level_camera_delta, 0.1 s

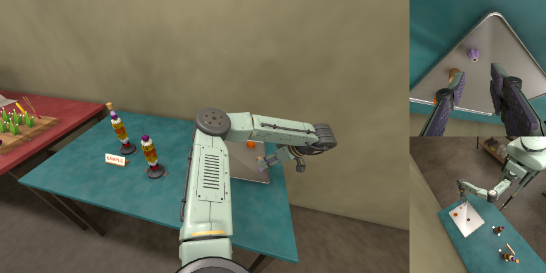R 275 525 463, -39 86 34, -81 -14 -57, 36. Base. Head 8 39. Camera 598, 0 63 77, 100 0 0

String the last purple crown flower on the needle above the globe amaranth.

R498505503500494500500 B500500500 E500500
